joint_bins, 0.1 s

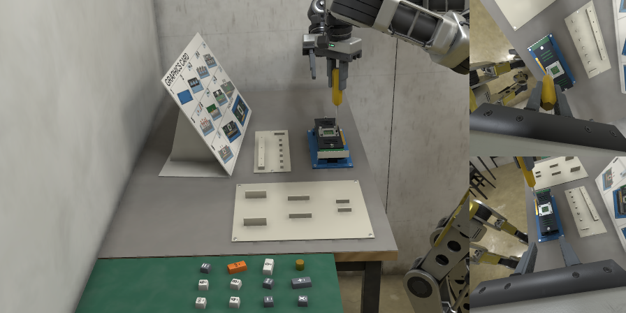R joints 83 15 -84 61 -54 80 100, 477 41 154, -37 60 -71, 85 53 0, 44. L joints 133 50 -126 122 -67 76 139, 359 197 197, 0 -1 -100, 98 -21 1, 22. Torso joints 432. Base. Camera -238 1463 722, 53 -71 -46, -82 -57 -7

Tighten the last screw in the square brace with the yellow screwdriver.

128 128 128 129 128 128 128 101 129 128 129 128 130 129 128 1 128 128 128 128
